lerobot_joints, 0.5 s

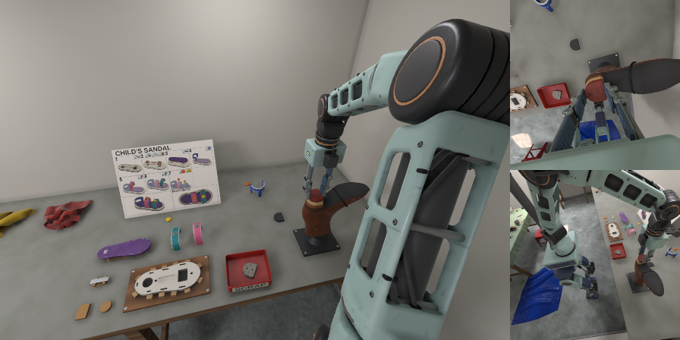R joints 44 27 28 98 -14 59 -12, 487 -190 280, 0 0 -100, 1 -100 0, 42. Torso joints 413. Base. Camera 4 116 783, 77 -17 -61, -22 -98 0
{"j1.pos": 44.1, "j2.pos": 27.3, "j3.pos": 28.0, "j4.pos": 97.7, "j5.pos": -14.3, "j6.pos": 58.7, "j7.pos": -12.1, "grip.pos": 30, "t1.pos": 413.2, "forward.pos": 0.0, "left.pos": 0.0, "turn_left.pos": 0.0}

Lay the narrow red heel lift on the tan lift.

{"j1.pos": 44.0, "j2.pos": 27.6, "j3.pos": 27.8, "j4.pos": 98.1, "j5.pos": -14.4, "j6.pos": 58.1, "j7.pos": -12.0, "grip.pos": 23, "t1.pos": 413.2, "forward.pos": -0.2, "left.pos": 0.3, "turn_left.pos": 0.0}
